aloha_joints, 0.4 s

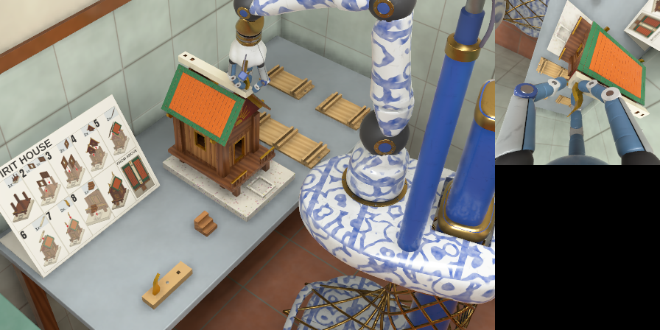R joints -16 0 -21 115 -8 59 13, 428 -65 377, 9 -13 -99, 96 -25 12, 18, tips 0 -28 146, 10 4 148, -12 4 149. Torso joints 573. Base. Camera -82 1146 1408, 27 -65 -71, -92 -39 0
[-0.274, 0.003, -0.368, 2.005, -0.140, 1.033, 0.229, 0.13, 0.000, -0.028, 0.146, 0.010, 0.004, 0.148, -0.012, 0.004, 0.149, 0.573, 0.000, 0.000, 0.000]

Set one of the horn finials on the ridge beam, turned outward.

[-0.274, -0.008, -0.367, 1.992, -0.142, 1.056, 0.229, 0.21, 0.000, -0.035, 0.147, 0.018, 0.010, 0.147, -0.019, 0.008, 0.147, 0.573, 0.000, 0.000, 0.000]
